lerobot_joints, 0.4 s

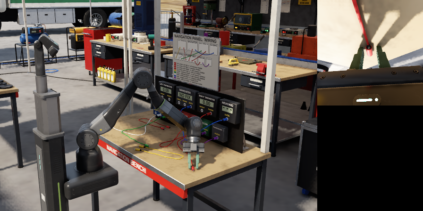R joints 31 50 81 -34 59 119, 442 -423 16, -31 -37 -87, 77 -64 0, 28. Torso joints 339. Base. Camera -794 -1802 878, 57 77 -28, 81 -59 0
{"j1.pos": 31.4, "j2.pos": 49.7, "j3.pos": 80.7, "j4.pos": -34.2, "j5.pos": 59.1, "j6.pos": 119.1, "grip.pos": 25, "t1.pos": 339.2, "forward.pos": 0.0, "left.pos": 0.0, "turn_left.pos": 0.0}

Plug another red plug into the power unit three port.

{"j1.pos": 31.5, "j2.pos": 49.8, "j3.pos": 80.7, "j4.pos": -34.3, "j5.pos": 59.0, "j6.pos": 119.1, "grip.pos": 0, "t1.pos": 339.2, "forward.pos": 0.0, "left.pos": 0.0, "turn_left.pos": 0.0}
